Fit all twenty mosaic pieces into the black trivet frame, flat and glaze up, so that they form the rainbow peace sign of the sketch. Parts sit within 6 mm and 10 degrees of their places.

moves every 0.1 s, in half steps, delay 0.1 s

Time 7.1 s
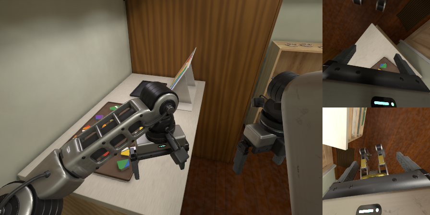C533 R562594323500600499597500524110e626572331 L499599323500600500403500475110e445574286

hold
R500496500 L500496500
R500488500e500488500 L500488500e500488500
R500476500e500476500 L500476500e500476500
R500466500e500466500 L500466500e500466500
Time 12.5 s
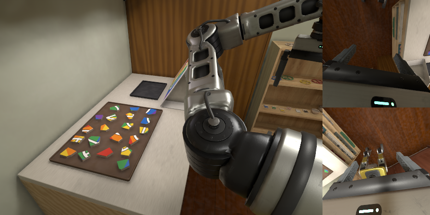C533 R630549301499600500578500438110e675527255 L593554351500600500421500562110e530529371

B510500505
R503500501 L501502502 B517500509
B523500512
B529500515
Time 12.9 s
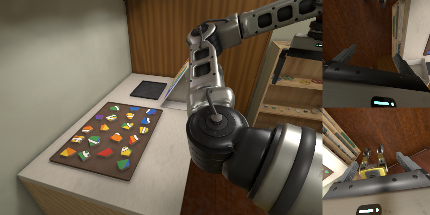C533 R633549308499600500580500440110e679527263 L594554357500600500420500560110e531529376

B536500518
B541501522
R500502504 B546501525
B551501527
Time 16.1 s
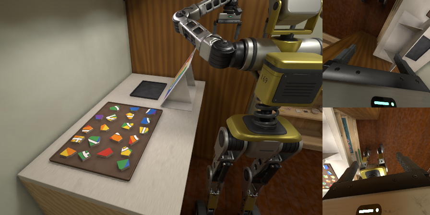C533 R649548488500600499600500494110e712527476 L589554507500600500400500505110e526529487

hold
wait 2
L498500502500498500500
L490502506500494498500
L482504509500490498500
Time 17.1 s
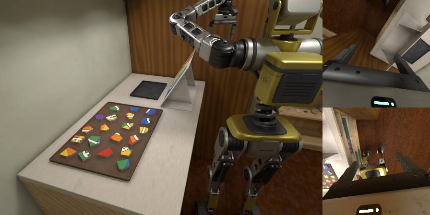C533 R649549488500600499600500494110e712527476 L582555510503600499401503490110e519532484

L433518521498464494500
L423522519498458494500
L415524517498454494500
L407528512498450492500e442520442
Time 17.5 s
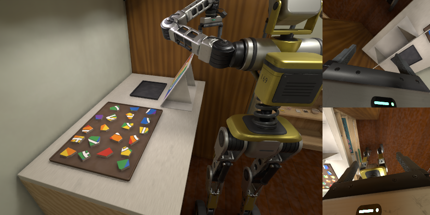C533 R649549488500600499600500494110e712527476 L566560515509600500408508461110e507537475

L400532508496448492500
L390536500496444494500
L384540492496442496500
L381540479494440496500
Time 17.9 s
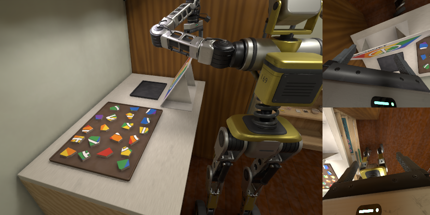C533 R649549488500600499600500494110e712527476 L543567516514599502433511426110e495543459

L379542469494438496500
L380544457494436498500
L380546447494436500500
L382544435494436500500
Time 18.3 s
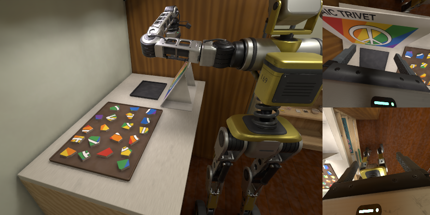C533 R649549488500600499600500494110e712527476 L516577508516599505476509403110e487548438

L387542424492438500500
L393540416492438502500
L401538408492438504500e506508400
L410534400492442504500e512508404
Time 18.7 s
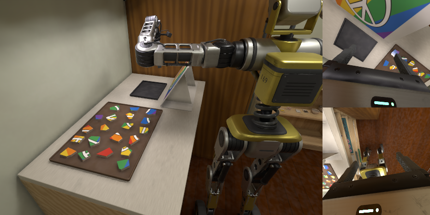C533 R649549488500600499600500494110e712527476 L491586491513599506525503403110e487550415

L420530399494444504500e518504409
L430526397494446504500e523498415
L440524398492450504500e527496423
L448520400492454506500e529498431
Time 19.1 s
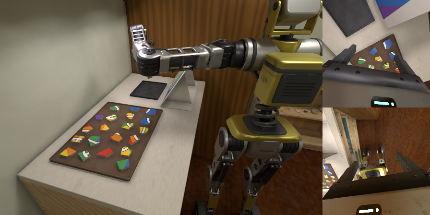C533 R649548488500600499600500494110e712527476 L474593468508600506563499422110e492551396

L458514406494460506500
L467510413494464504500
L473510421494466504500
L479508433496472504500
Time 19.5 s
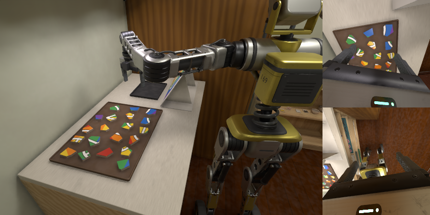C533 R649549488500600499600500494110e712527476 L465596448503600502584499445110e499550383

L484504443496478504500
L490502456496482504500
L493502470498488502500
L497502482500494502500
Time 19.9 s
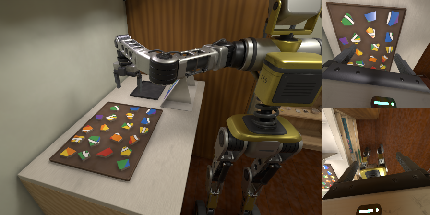C533 R649549488500600499600500494110e712527476 L461597436500600500592500460110e503548377

hold
hold
hold
L496500498498502498500
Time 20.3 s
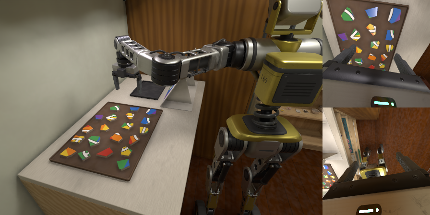C533 R649549488500600499600500494110e712527476 L461597435500600500592501461110e504548377

L492500494498506498500
L481500483500516500500
L465500469500528500500
L444500450500542500500
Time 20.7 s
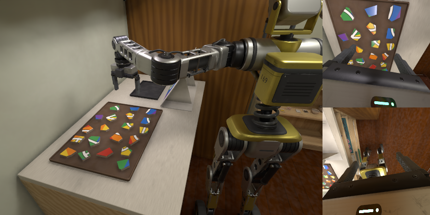C533 R649549488500600499600500494110e712527476 L458597432500600500588500453110e503548377

L426500437500556500500e494502508
L415500427500568500500e489504514
L409498420500574500500e477500527
L411498421500570500500
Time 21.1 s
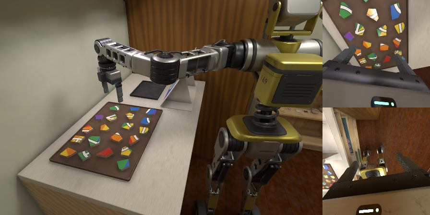C533 R649548488500600499600500494110e712527476 L441597418501600500559500419110e501548380

L419500431500562502500
L436500448498550502500
L455500462498536502500
L475500477500520502500
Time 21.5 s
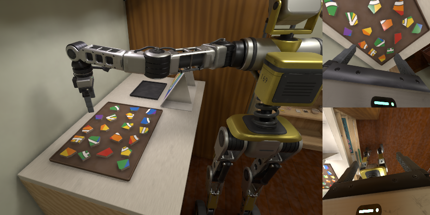C533 R649549488500600499600500494110e712527476 L425597404501600500520500402110e495547390

L488500490500510502500
hold
L498500500498500500500
hold
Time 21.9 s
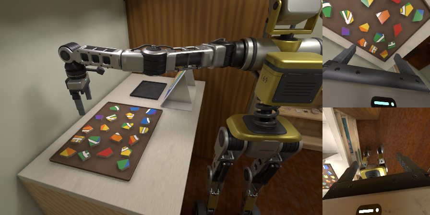C533 R649549488500600499600500494110e712527476 L423597402500600500513500401110e494547392

hold
hold
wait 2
L504500502500502500500
L510500504502506500500
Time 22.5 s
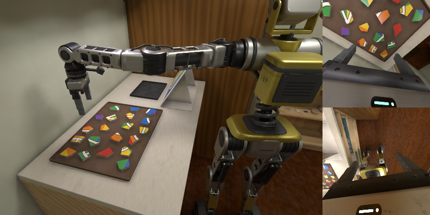C533 R649549488500600499600500494110e712527476 L423597402500600499512499401110e494547391

L524500513502512500500
L537500521500520500500
L553500528500528500500e528506453
L561500532500532500500e532508453
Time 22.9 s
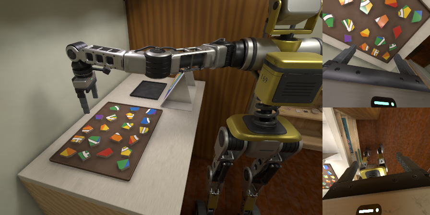C533 R649549488500600499600500494110e712527476 L431597406500600500497500400110e499547383

L557498530500530500500e530506461
L545498526500524498500
L527500517502516498500
L514502509502508498500
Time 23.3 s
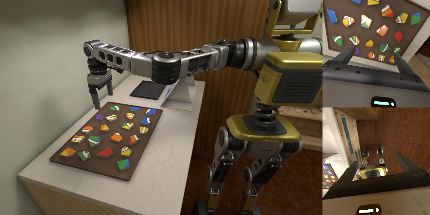C533 R649549488500600499600500494110e712527476 L441597411500600500479500402110e504548377

hold
hold
L500500500500500500500
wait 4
L500502502500500500488
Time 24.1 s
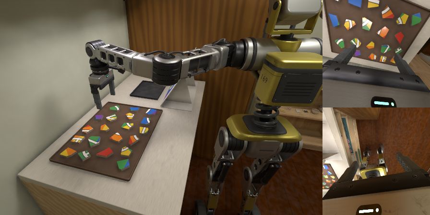C533 R649549488500600499600500494110e712527476 L441597412500600500478500402110e504548376

L502508502500500500475
L508520504500498500500
L512532506500498500488
L520542511500496500500
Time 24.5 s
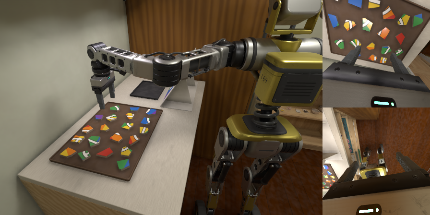C533 R649549488500600499600500494110e712527476 L443602413500600500479500402073e504550376

L525550515500496500488
L529558519500496500500e512528488
L533564519500494500500e508532492
L533564519500494500500e510528492
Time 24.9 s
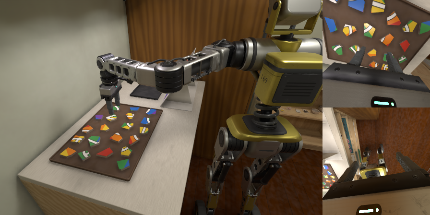C533 R649549488500600499600500494110e712527476 L449614417500600500483500402061e507555373

L533564519500494500500
L531562519500494500500
L527558517500496500500e502508498
L522550513502496500500e496492502
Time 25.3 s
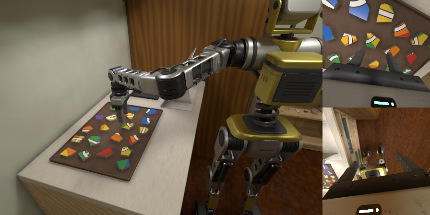C533 R649549488500600499600500494110e712527476 L456628421500600499487499401061e508559373

L516542509e494484504
L508530504500498500500e492488508
L504520502e494492506
Le496496504
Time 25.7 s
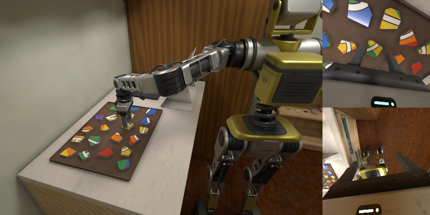C533 R649548488500600499600500494110e712527476 L458636422500600500488500401061e506556374

hold
hold
hold
hold
L498502502e494492506
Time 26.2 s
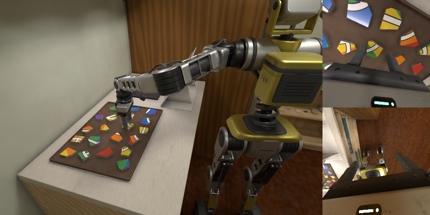C533 R649549488500600499600500494110e712527476 L458636422500600500488500401061e506556374

L498504504e492488508
L500508504e492486508
L500514502e494490506
L500518500
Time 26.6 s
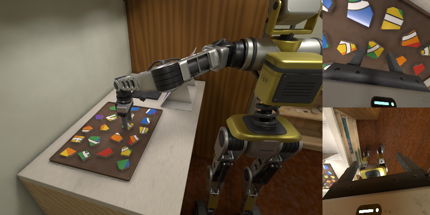C533 R649549488500600499600500494110e712527476 L458638423500600500488500401061e504553376

L500518500
L500514502
L500508500
hold
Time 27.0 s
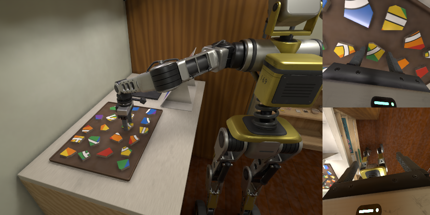C533 R649548488500600499600500494110e712527476 L458641423500600500488500401061e504554376

hold
L500500500500500500479
hold
hold
hold
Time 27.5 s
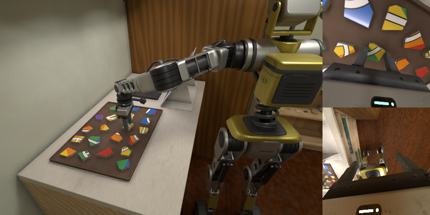C533 R649549488500600499600500494110e712527476 L458640423500600500488500401040e504554376

hold
L498494500
L498484500
L500474500
L502472500
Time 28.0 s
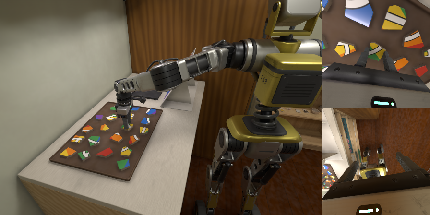C533 R649549488500600499600500494110e712527476 L458638423500600500488500401040e504553376

L500482500
hold
L500500500
hold
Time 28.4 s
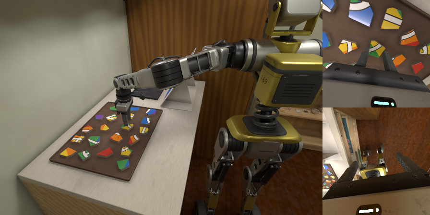C533 R649549488500600499600500494110e712527476 L458635423500600500488500401040e505551375

L500500500500500500514
L500498498
L500496496500500500516
L500498494
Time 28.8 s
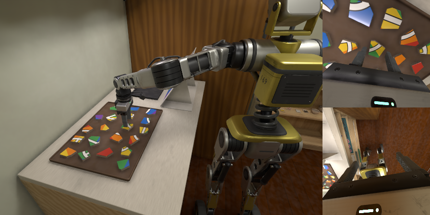C533 R649549488500600499600500494110e712527476 L458634422500600500488500401061e505551375

L500502494
L500506496
L500508496
L500506498
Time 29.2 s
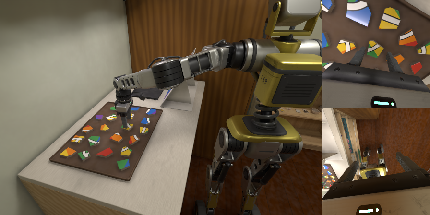C533 R649549488500600499600500494110e712527476 L458635421500600500488500401061e505551375

hold
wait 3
L500502502
L498504502
L498508502
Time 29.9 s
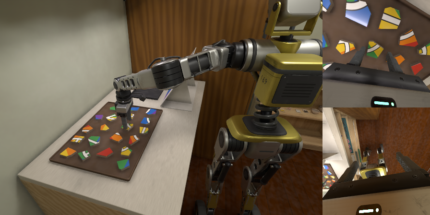C533 R649549488500600499600500494110e712527476 L458636421500600500488500401061e505552375

L500514502
L500520502e498516504
L500520500
L500516498
